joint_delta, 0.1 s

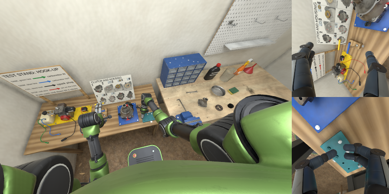R joints -14 18 56 27 -104 43, 475 -76 884, -1 0 -100, 87 -50 0, 14, tips 0 -16 129, 12 15 130, -12 15 130. L joints 4 -18 136 0 -108 0, 447 248 1147, 76 5 -64, -64 -5 -76, 126, tips 0 75 145, 12 -74 147, -12 -74 147. Torso joints 842. Base. Head -12 58. Camera 101 -14 1834, 52 -11 -85, -21 -98 0

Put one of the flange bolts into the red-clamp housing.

R503522421499558476501t500500500i500500500m500500500 B500500500
